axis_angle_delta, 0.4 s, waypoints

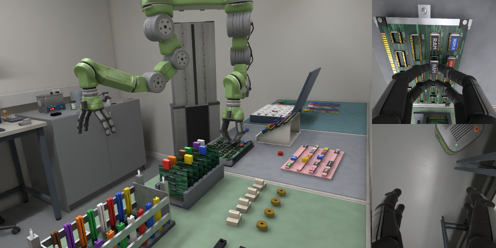R 228 -519 140, 0 0 -100, 57 82 0, 126, tips 18 -74 147, 18 74 147, -18 74 147, -18 -74 147. L 330 50 52, 10 -10 -99, 72 69 0, 12, tips 18 14 147, 18 -14 147, -18 -9 145, -18 8 145. Base. Camera 1348 -353 425, -95 19 -26, 21 98 -6

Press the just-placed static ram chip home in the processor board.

right position: 0.0 0.0 0.0; rotation: -0.83 0.56 0.07 0.1; middle: 0.0 0.0 0.0
left position: -0.2 0.2 -0.9; gripper: 0.0; thumb: 0.0 -0.4 -0.1; index: 0.0 0.5 -0.2; middle: 0.0 0.1 -0.1; ring: 0.0 -0.1 0.0
base: 0.0 0.0 0.0
